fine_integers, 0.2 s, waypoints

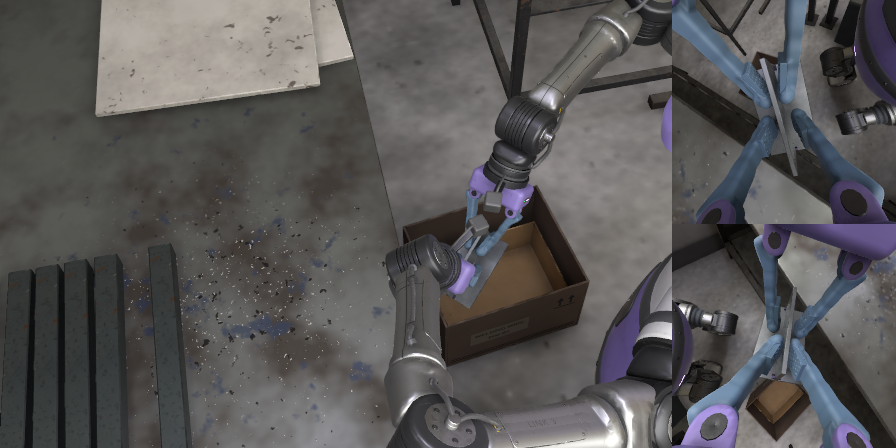R 399 105 857, 0 54 -84, 100 0 0, 4. L 400 145 837, 0 -57 -82, -100 0 0, 20. Camera 18 786 2093, 40 -39 -83, -79 -61 -9
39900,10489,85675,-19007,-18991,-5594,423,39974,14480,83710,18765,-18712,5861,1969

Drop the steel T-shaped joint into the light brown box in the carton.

39900,10513,85931,-18978,-18962,-5634,13,39944,14489,83756,18768,-18706,5849,4826
